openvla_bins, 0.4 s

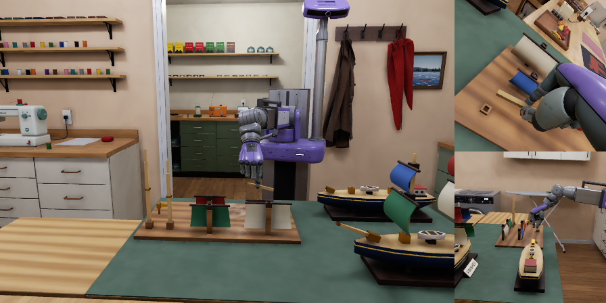R 98 104 1017, 6 98 20, -6 20 -98, 0, tips 16 44 122, 16 61 122, 6 36 76, -8 29 64, -17 31 56. Base. Camera 406, 0 -98 -20

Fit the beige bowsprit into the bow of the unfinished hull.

201 117 119 129 123 146 0 128 128 128 128 128 128 128 128 127 128 128 128 128 128 128 128 128 128
